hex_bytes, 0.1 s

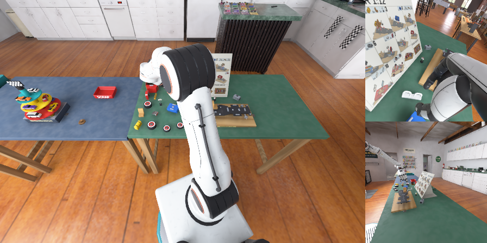R -14 608 687, 4 96 28, 99 -6 8, 22, tips 21 36 176, 21 97 178, 9 62 105, -14 57 94, -31 56 84. Base. Camera 733, 0 79 61, 100 0 0

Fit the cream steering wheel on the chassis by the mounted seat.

85E6EE81F82C7D97C9D59800800800800800800800800800800800800800800800800800800
